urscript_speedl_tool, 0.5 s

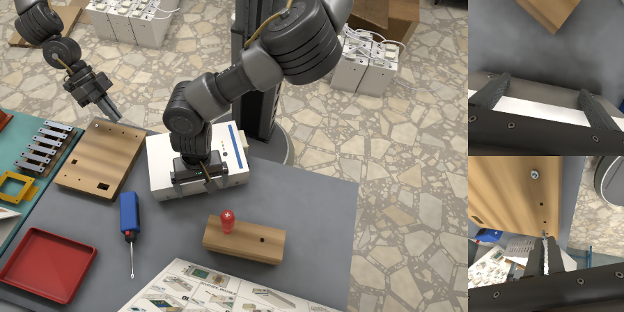R -344 713 552, 49 77 -41, 19 37 91, 7. L -81 734 336, 2 99 -10, -97 0 -23, 109. Base. Camera 794, 0 86 51, 100 0 0

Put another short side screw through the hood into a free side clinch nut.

speedl(in_tool([-0.056, 0.025, 0.039, -0.06, 0.32, -1.29]), a=5) # right
rq_move(255) # right
speedl(in_tool([0.000, 0.000, 0.000, 0.00, 0.00, 0.00]), a=5) # left
rq_move(3) # left
set_base([0.000, 0.000, 0.000])
